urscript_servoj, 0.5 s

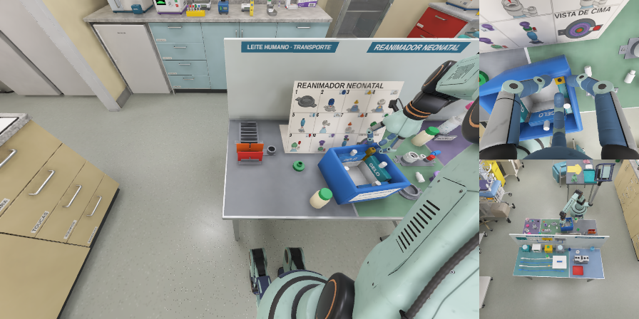R joints 39 21 86 9 61 87, 415 -330 136, 5 -2 -100, -64 -77 -1, 29, tips 0 -23 146, 19 11 146, -19 11 145. Torso joints 174. Base. Head -3 55. Camera 51 206 593, 57 -3 -82, -5 -100 0
servoj([0.6838, 0.3736, 1.5013, 0.1502, 1.0725, 1.5216])
rq_move(203)
set_thumb([0.000, -0.023, 0.146])
set_index([0.019, 0.011, 0.146])
set_middle([-0.019, 0.011, 0.145])
set_torso([0.174])
set_base([0.000, 0.000, 0.0000])
set_head([-0.0498, 0.9577])

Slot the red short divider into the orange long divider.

servoj([0.6878, 0.3476, 1.4590, 0.1460, 1.1406, 1.5286])
rq_move(195)
set_thumb([0.000, -0.025, 0.147])
set_index([0.021, 0.012, 0.146])
set_middle([-0.021, 0.013, 0.146])
